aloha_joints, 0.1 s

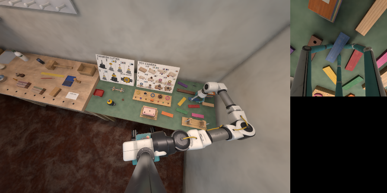R joints 84 93 -95 86 -89 77 11, 390 -606 871, 1 0 -100, -95 32 -1, 41, tips 0 -29 199, 21 15 198, -21 15 198. Torso joints 359. Base. Head -8 66. Camera 61 -19 1862, 41 -5 -91, -13 -99 -1
[1.463, 1.629, -1.655, 1.496, -1.547, 1.338, 0.192, 0.24, 0.000, -0.029, 0.199, 0.021, 0.015, 0.198, -0.021, 0.015, 0.198, 0.359, 0.000, 0.000, 0.000, -0.134, 1.145]

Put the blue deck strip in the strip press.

[1.464, 1.627, -1.652, 1.492, -1.544, 1.347, 0.189, 0.15, 0.000, -0.021, 0.197, 0.018, 0.009, 0.197, -0.019, 0.009, 0.197, 0.359, 0.000, 0.000, 0.000, -0.135, 1.145]
